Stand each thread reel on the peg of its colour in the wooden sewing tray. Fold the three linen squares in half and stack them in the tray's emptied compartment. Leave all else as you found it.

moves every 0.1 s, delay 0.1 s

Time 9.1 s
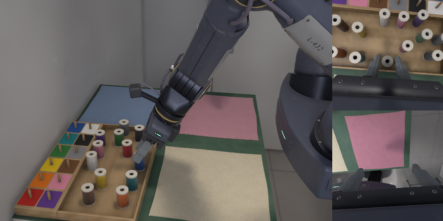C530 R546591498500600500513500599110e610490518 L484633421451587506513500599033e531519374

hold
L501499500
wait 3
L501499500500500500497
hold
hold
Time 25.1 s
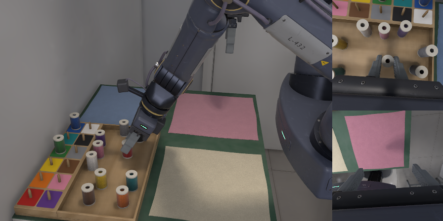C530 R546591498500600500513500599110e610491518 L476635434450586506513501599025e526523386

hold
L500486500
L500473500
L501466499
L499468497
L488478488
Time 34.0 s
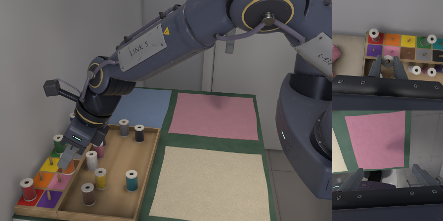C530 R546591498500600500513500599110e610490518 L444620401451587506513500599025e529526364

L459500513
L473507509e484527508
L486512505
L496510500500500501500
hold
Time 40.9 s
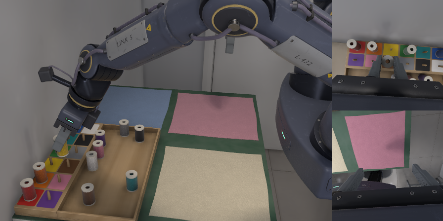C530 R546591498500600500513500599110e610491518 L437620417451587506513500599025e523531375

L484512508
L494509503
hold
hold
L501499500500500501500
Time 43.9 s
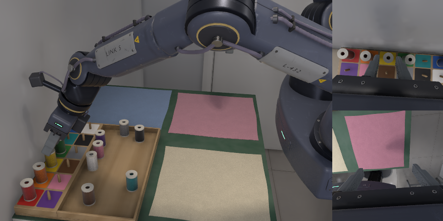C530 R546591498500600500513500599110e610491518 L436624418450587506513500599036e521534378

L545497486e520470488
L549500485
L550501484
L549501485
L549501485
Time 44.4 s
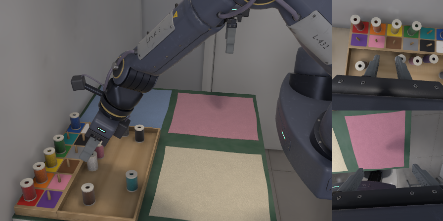C530 R547591498500600500513500599110e610490518 L462623410450586506513500599036e535515374

L549501485e522479498
L545503485
R501499499 L531511489
L517518494
L506520498
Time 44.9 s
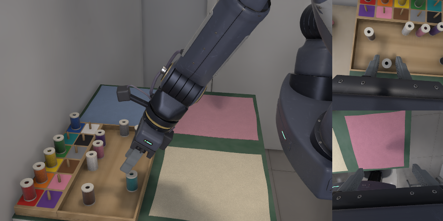C530 R547591498500600500513500599110e610491518 L481626404450586506513500599036e542509372

L502518500
L500516500
L501514500
L501509500
hold
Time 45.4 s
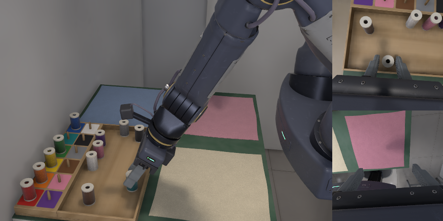C530 R546591498500600500513500599110e610491518 L481635404451587506513500599036e535517368

hold
hold
L501499500500500500497
hold
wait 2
L500499500500500500497
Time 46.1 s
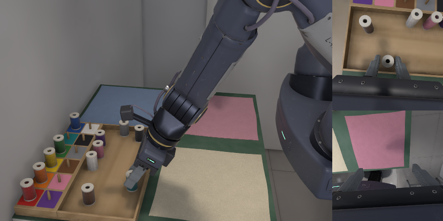C530 R547591498500600500513500599110e610491518 L481636404451587506513500599033e534517368

hold
L501499500500500500497
hold
L501500500500500500497
hold
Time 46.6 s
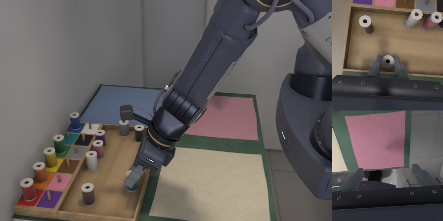C530 R547591498500600500513500599110e610491518 L481635404451587506513500599025e535517368

L501500500500500500497
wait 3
L501486500
L501473500
L500466501
L499469502e521476514
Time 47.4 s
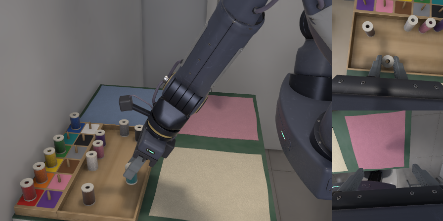C530 R547591498500600500513500599110e610491518 L481628404451587506513500599025e538512369

L488478511e509487518
L476487523
L469495530
L467498532
L468499532
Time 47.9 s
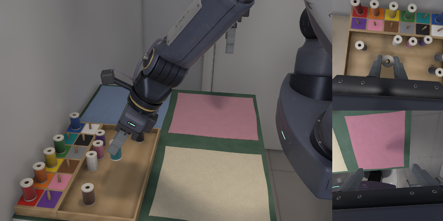C530 R546591498500600500513500599110e610491518 L470620414451587506513500599025e540508378

L467498533
L466498534
L466499533
L466499532
L467499532
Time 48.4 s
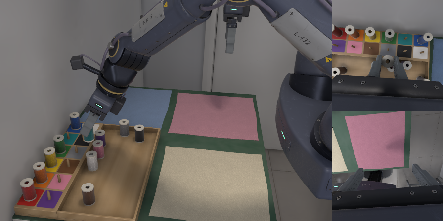C530 R546591498500600500513500599110e610491518 L452620431451587506513500599025e529520386

L467499533
L469500531
L478507521
L488513511
L496510504e495512503
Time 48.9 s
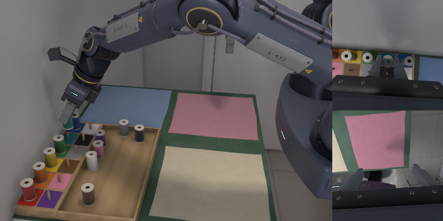C530 R546591498500600500513500599110e610491518 L437622446451587506513500599025e520535397

hold
hold
hold
L501503499
L501508499
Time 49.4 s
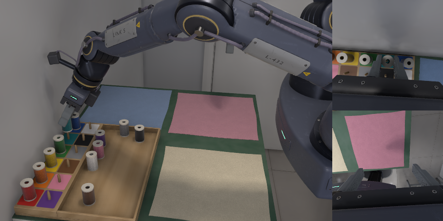C530 R547591498500600500513500599110e610490518 L436624446451587506513500599025e519538397

L501512499
L500511499
L501511500
L501510500
hold
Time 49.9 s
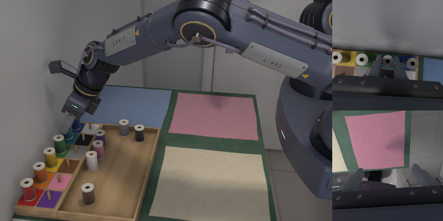C530 R547591498500600500513500599110e610490518 L436631446451587506513500599025e518541399

L501501499
hold
hold
L501500499500500500511
hold
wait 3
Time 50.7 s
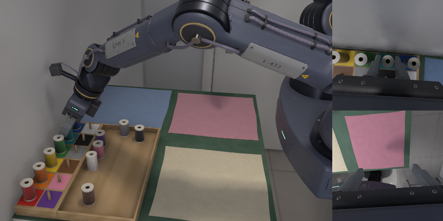C530 R547591498500600500513500599110e610490518 L436632446451587506513500599036e517542399

hold
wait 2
L501487500
L503477500
L512476501
L524483502
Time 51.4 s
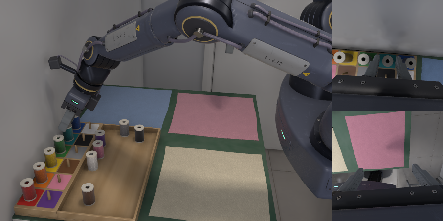C530 R547591498500600500513500599110e610490518 L437626446451587506513500599036e518539398

L536490503
L545497504e516472501
L548501504e517474504
L548501504500500500500e518475508
L548500504e519476510
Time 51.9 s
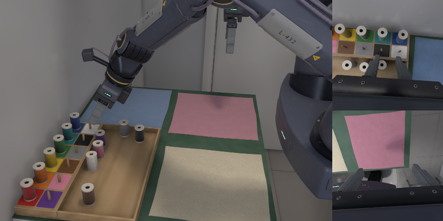C530 R547591498500600500513500599110e610491518 L458623448450587506513500599036e526524398

L548500504
L548502504
L544505503
L527512501
L512517500
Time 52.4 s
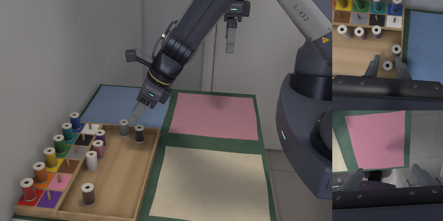C530 R547591498500600500513500599110e610491518 L481625451450586507514500599036e537513405

L503519500
L501517500
L501515499
L501513499
L501508499
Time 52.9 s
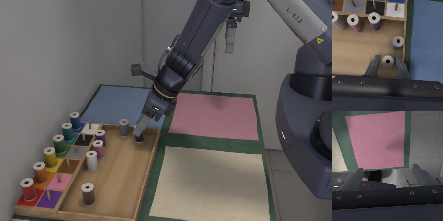C530 R547591498500600500513500599110e610491518 L483634451451587506513500599036e535517411

hold
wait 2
L501499500500500500497
hold
hold
L501499499500500500497
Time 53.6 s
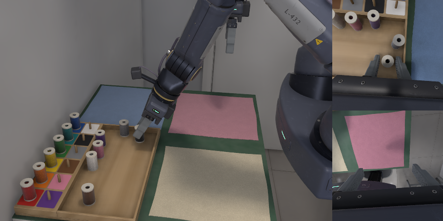C530 R547591498500600500513500599110e610491518 L483635451451587506513500599033e534518412

hold
L501500499500500500497
hold
L500499499500500500497
hold
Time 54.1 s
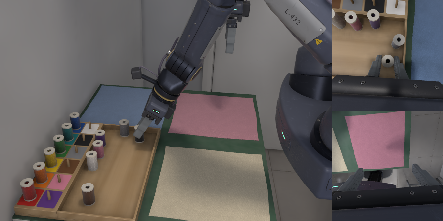C530 R547591498500600500513500599110e610491518 L483636451451587506513501599027e534518412

L501499499501500500497
hold
hold
hold
hold
L501485500
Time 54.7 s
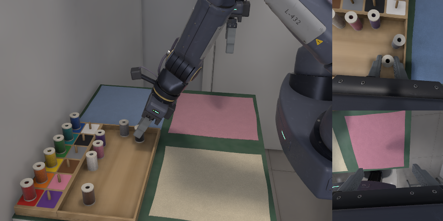C530 R547591498500600500513500599110e610491518 L483636451451587507513500599025e534518412

L500470500
L499463499
L495468498
L478479496
L460490494
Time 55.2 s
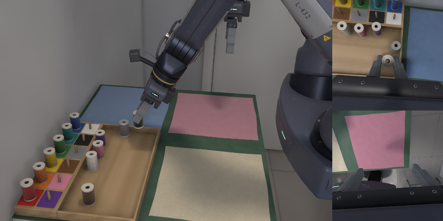C530 R547591498500600500513500599110e610491518 L480621451451587507514500599025e537511403

L451498491e478521484
L449499491e476525485
L449498491500500501500e477526487
L452500491e479528491
L465507493
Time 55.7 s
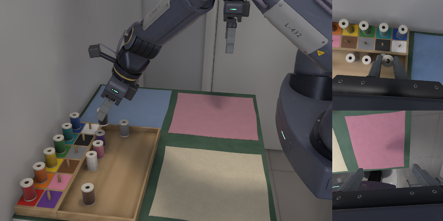C530 R546591498500600500513500599110e610490518 L457620447451587507513500599025e528521397

L480513496
L492509499
hold
hold
hold
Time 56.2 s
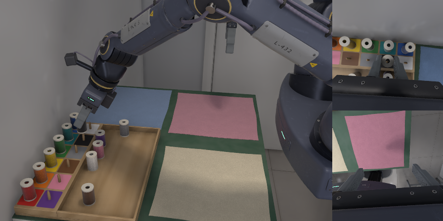C530 R547591498500600500513500599110e610491518 L446624445451587507513500599025e523529396

L501504500
L501509500
L501512500
L501511499
L501510499
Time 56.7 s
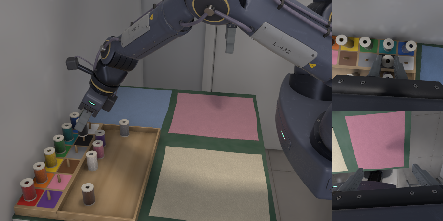C530 R547591498500600500513500599110e610491518 L446628445451587507513500599025e522531398

L502509500
L501506500
hold
hold
L501499499
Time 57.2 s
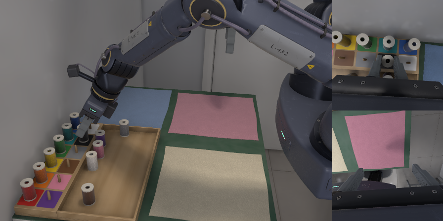C530 R547591498500600500513500599110e610491518 L446632445451587507513500599025e521533399

L501499499500500500511
hold
hold
hold
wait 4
L501488500
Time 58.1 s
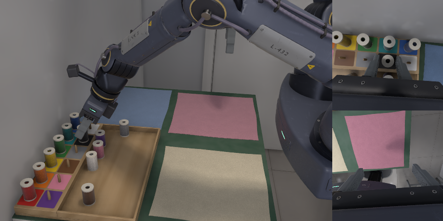C530 R547591498500600500513500599110e610491518 L446632445451587507513500599036e521533399

L503477500
L512476505
L524484511
L535492517
L541498520e514483516
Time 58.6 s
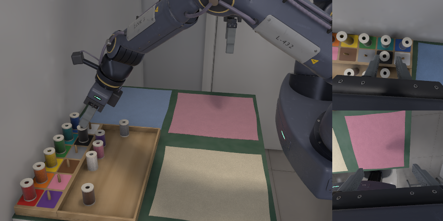C530 R547591498500600500513500599110e610491518 L451623447450587507513500599036e525526399

L544502521e514485519
L541505519e513488521
L528511513e508496518
L513517505e500506514
L504519501
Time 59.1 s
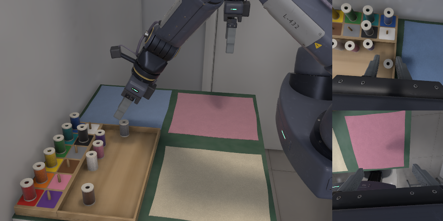C530 R547591498500600500513500599110e610490518 L471625457450586507513500599036e532519409

L502517499
L501515500
L501514499
L500508499
hold
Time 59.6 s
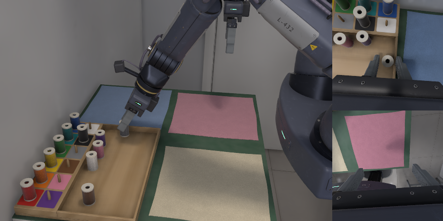C530 R547591498500600500513500599110e610491518 L472635458451587507513500599036e530524414

hold
L501499499
L501499499500500500497
hold
hold
L501499500500500500497
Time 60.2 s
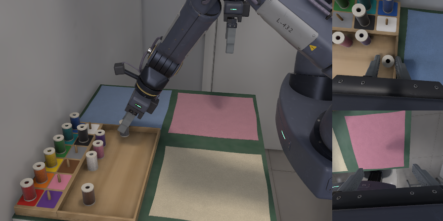C530 R547591498500600500513500599110e610491518 L472636458451587507513500599033e530524414

hold
L501499499500500500497
hold
L501499499500500500497
hold
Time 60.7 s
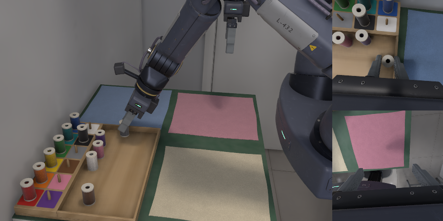C530 R547591498500600500513500599110e610491518 L472635458451587506513500599025e530524414

L501500500500500500497
hold
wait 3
L501485499
L500471499
L500463499
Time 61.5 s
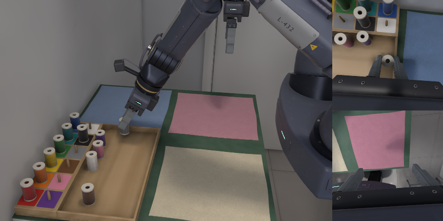C530 R546591498500600500513500599110e610491518 L472631458451587506513500599025e531523413

L499466497
L491472490
L480480480
L471490471
L465496465
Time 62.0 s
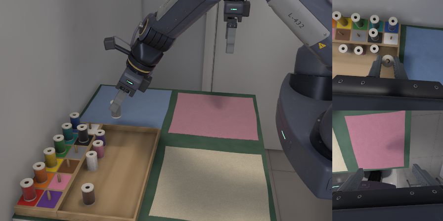C530 R547591498500600500513500599110e610491518 L466617452451587506513500599025e533516403

L463499463
L464500464e486516472
L467503467500500501500e487518476
L473508473
L485515484
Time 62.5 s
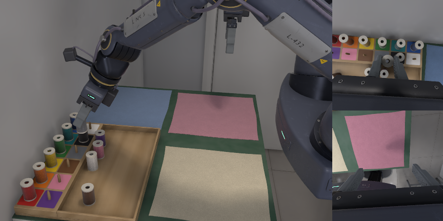C530 R547591498500600500513500599110e610491518 L447618434451587506513500599025e527523389

L496518495
L501513500
hold
hold
hold
L501504500
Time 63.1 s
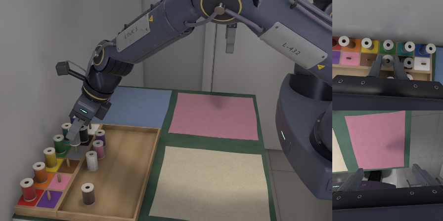C530 R547591498500600500513500599110e610491518 L445624431450587506513500599025e524527388

L501509500
L501511499
L501510499
L501510500
L501510500
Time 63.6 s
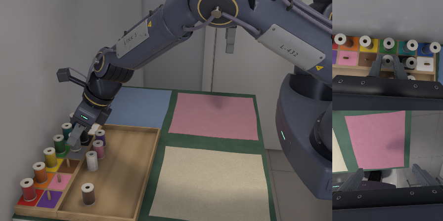C530 R547591498500600500513500599110e610491518 L445629431451587506513500599025e523529389

L501506499
hold
hold
L501500500500500500511
hold
hold
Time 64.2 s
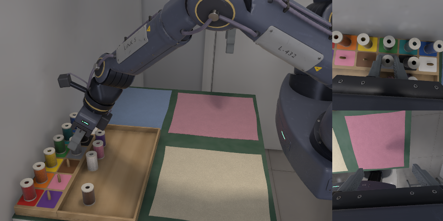C530 R547591498500600500513500599110e610491518 L445631431450587506513500599025e522531390

hold
hold
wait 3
L501488499
L502478498
L509477492
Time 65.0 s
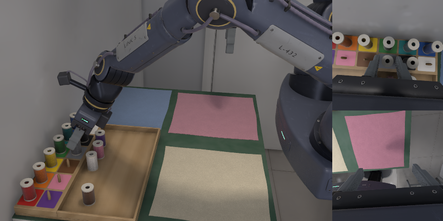C530 R546591498500600500513500599110e610491518 L445628431450587506513500599036e522530390

L517484485
L525494478
L529504475e512483488
L520512484e504494496
L508517493
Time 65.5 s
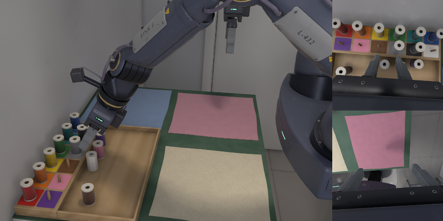C530 R547591498500600500513500599110e610491518 L455625422450587506513500599036e529520384

L503519499
L501517499
L501514500
L501512500
L501508500
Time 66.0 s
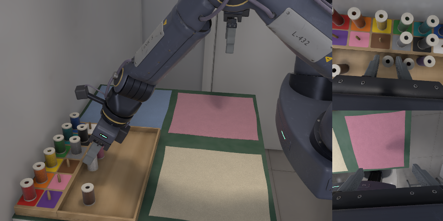C530 R547591498500600500513500599110e610491518 L456634421451587506513500599036e527523388

hold
hold
hold
L501499500500500500497
hold
hold
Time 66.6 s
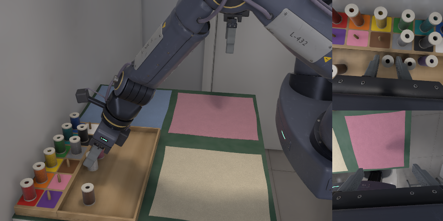C530 R547591498500600500513500599110e610491518 L456636421451587506513500599033e526524389

L501499500500500500497
hold
L501499499500500500497
hold
L501500500500500500497
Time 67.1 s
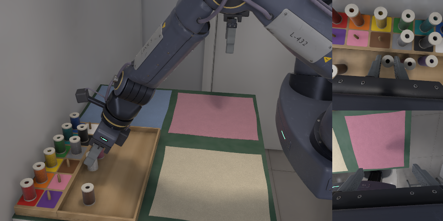C530 R547591498500600500513500599110e610491518 L456635421451587506513500599027e526524389

hold
L501500500500500500497
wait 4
L501485500
L501470500
L501462499
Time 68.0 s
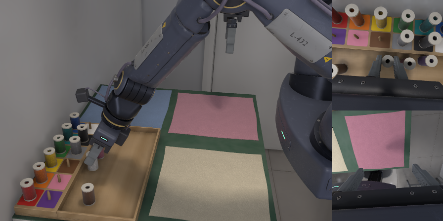C530 R546591498500600500513500599110e610491518 L456634421451587506513500599025e526523388

L501465502
L498473514
L494480528
L492490541
L491496548
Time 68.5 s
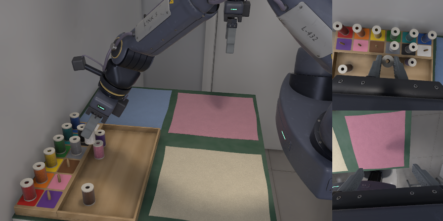C530 R547591498500600500513500599110e610491518 L455618427451587506513500599025e531517385

L491499551e488518530
L491500549
L492503545
L493508538
L496514522
